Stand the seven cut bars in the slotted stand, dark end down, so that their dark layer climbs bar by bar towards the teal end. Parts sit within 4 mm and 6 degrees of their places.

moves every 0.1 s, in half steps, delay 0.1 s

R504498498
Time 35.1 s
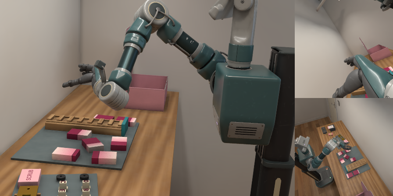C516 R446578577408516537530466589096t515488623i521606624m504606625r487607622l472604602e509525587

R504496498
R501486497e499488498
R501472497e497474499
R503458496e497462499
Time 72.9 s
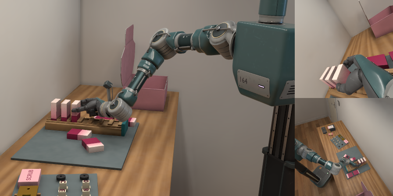C516 R440624631404527509509500600052t515512624i524580625m506580625r490543556l478542551e525554636

Rt500499500i500502500m500502500
Rt500499500i500502499m500502500
Rt500498500i500503500m500503500
Rt500497500
Rt500498500r500500501l500500501
R508492498498502500500t500495500i500505500m500505500r500499502l501498503
R516482496492506500500i500505500m500506500r500498506l500499503
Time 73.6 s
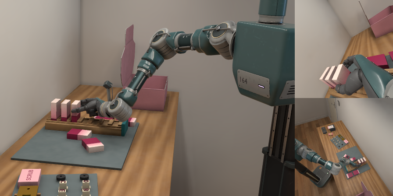C516 R440624631404527509509500600061t515508625i524584625m506584625r490543556l478542551e525554636

R520474494484514500500r500499504l501498505
R520476492476520500500l500499503
R518478488466526500500r500500502
R516482486458532500500l500500502
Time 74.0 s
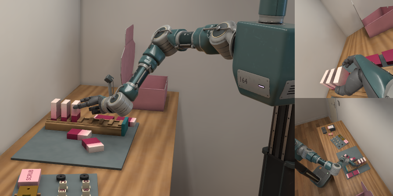C516 R443620630405529515519511598070t515504625i524589625m507589625r490541561l478540556e527550638

R514482482452536500500r500500502
R514486482450538502500r500500502
R512488480450538502500r500500502l500500502
R512490478448540502500r500500502
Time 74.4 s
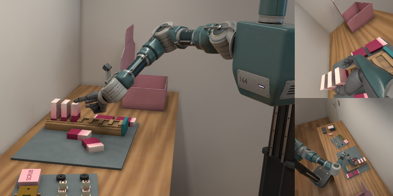C516 R446617627411536527542542581070t515504625i524589625m507590625r490541563l478540558e527547638

R510490476448540502500t500494500i500506500m500506500l501500501
R510492476450540504500t500489500i500512500m500511500r500499501
R510496476450540504500t500485498i500515499m500516500
R510496476448540504500
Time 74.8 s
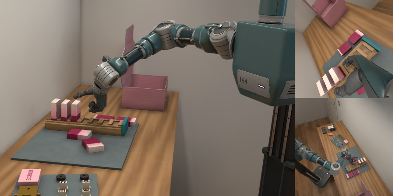C516 R448615623420547537560567544081t515499625i524595626m507595625r490541565l479539559e527545639

R508498476448540504500i499505499
R506500474450542504500
R506502474450542504500
R506504474452542504500
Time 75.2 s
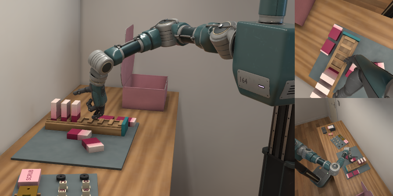C516 R450616618431560540565576497096t515488623i524606624m507606625r490540566l479540559e529543640

R506506476452544502500
R504508474452544502500
R504508476452544502500
R504510476452544502500
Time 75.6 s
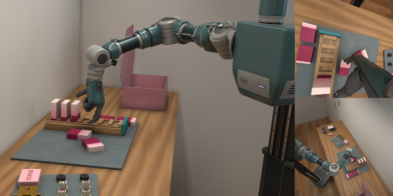C516 R451618613443573537555568451096t515488623i523606624m507606625r490540566l479540559e531541641

R504512476454546502500
R502512476456546502500
R500512478456546500500
R500516480456548498500
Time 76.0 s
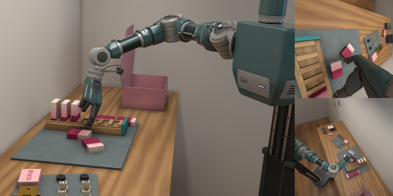C516 R451621607453584528530545416096t515488623i523606624m507606625r490540566l479540559e533538642

R500516482458548498500
R500514484462544498500
R500514484468538498500
R498516486474532498500
